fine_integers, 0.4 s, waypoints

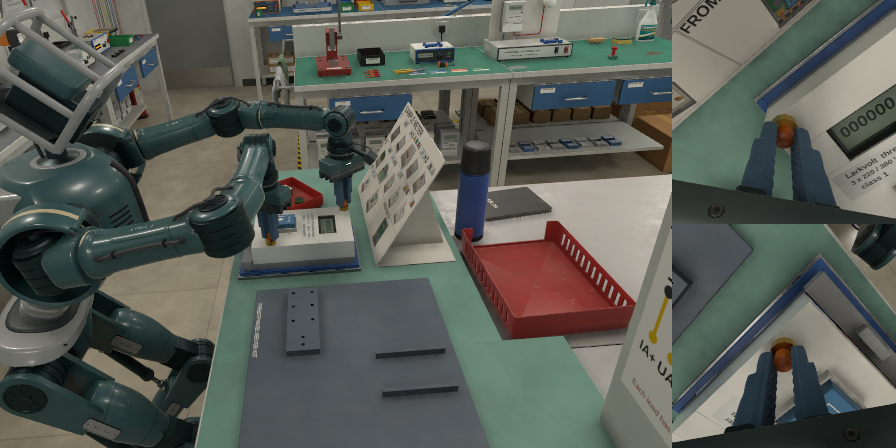R 420 -1 105, 1 0 -100, -78 63 0, 14. L 615 117 105, 0 0 -100, -85 -52 0, 14. Base. Camera 418 -1020 710, 13 85 -51, 98 -18 -5
41966,-142,10455,-13566,28255,27,1395,61485,11650,10453,27381,-15328,28,1377,0,0,0

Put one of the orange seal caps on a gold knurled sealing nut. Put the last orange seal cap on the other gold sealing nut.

41966,-142,9655,-13597,28357,-34,0,61485,11650,9853,27380,-15331,13,0,1,1,-1
